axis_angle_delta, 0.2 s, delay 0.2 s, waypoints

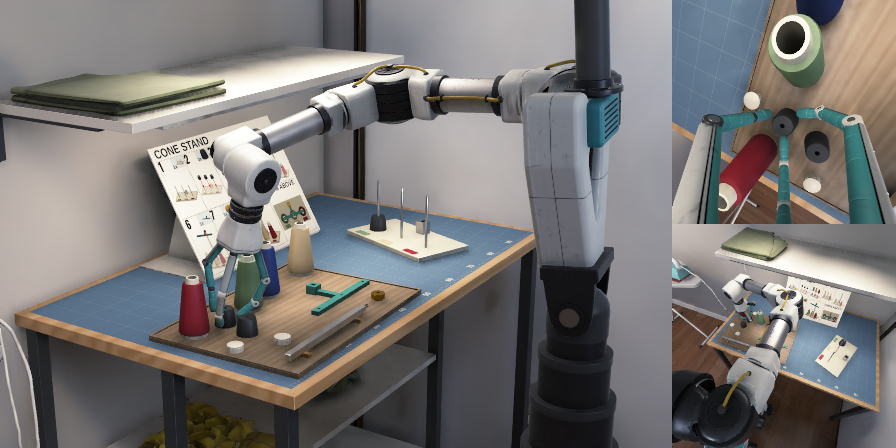R 639 55 30, 26 -4 -97, -93 25 -26, 44, tips 0 -27 200, 25 14 199, -25 15 199. Camera -316 1637 772, 40 -87 -30, -91 -42 0

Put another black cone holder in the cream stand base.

position: 0.0 -0.1 -0.4; rotation: -0.58 0.81 0.08 0.2; gripper: 3.3; thumb: 0.0 0.5 0.0; index: -0.3 -0.1 0.0; middle: 0.3 -0.2 0.1
